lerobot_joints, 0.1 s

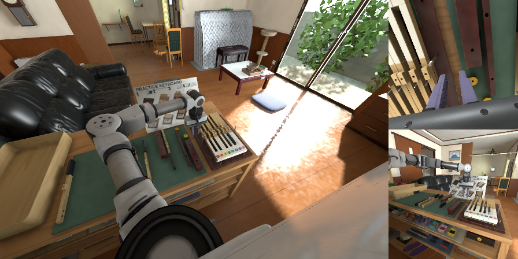R joints -24 95 97 98 86 82 106, 716 -223 109, 1 -1 -100, 0 100 -1, 22. Torso joints 627. Base. Camera 245 -29 660, 65 -25 -72, -37 -93 0
{"j1.pos": -23.7, "j2.pos": 95.0, "j3.pos": 96.5, "j4.pos": 98.3, "j5.pos": 86.2, "j6.pos": 82.5, "j7.pos": 105.7, "grip.pos": 20, "t1.pos": 627.2, "forward.pos": 0.0, "left.pos": 0.0, "turn_left.pos": 0.0}

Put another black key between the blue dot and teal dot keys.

{"j1.pos": -34.0, "j2.pos": 95.8, "j3.pos": 96.8, "j4.pos": 105.5, "j5.pos": 86.3, "j6.pos": 82.1, "j7.pos": 108.9, "grip.pos": 20, "t1.pos": 627.1, "forward.pos": -0.1, "left.pos": 0.0, "turn_left.pos": 0.0}
